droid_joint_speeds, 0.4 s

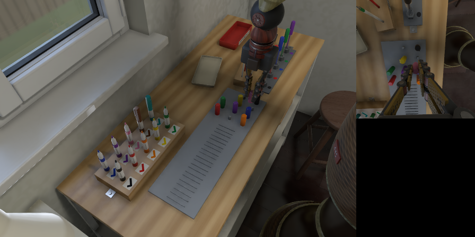R joints 30 30 32 108 0 10 -100, 419 -223 95, 0 0 -100, -94 35 0, 14. Torso joints 350. Camera 463 476 755, 19 -63 -76, -97 -23 -6

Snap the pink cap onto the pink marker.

[-0.34, -0.08, -0.17, -0.11, 0.00, 0.37, 0.34, 1.00, 0.000]
